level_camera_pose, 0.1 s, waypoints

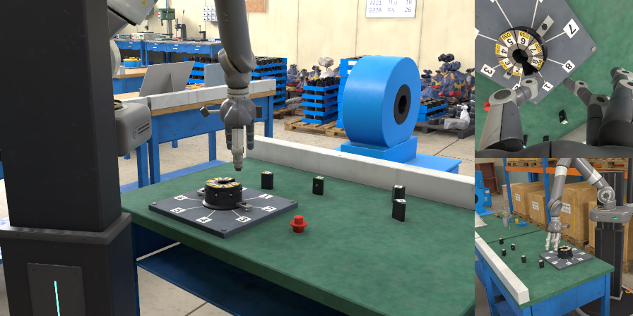R 1 387 1415, 1 100 9, 5 -9 100, 36, tips 0 -31 176, 30 109 169, 0 28 178, -30 109 169. Base. Camera 512, 0 26 96, 100 1 0
R500597604501600509505491600036t500500500i500500500m500500500r500500500 B500500500

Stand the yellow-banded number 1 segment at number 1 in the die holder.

R505597609498600508485491599042t500498500i500509493m500503500r500511492
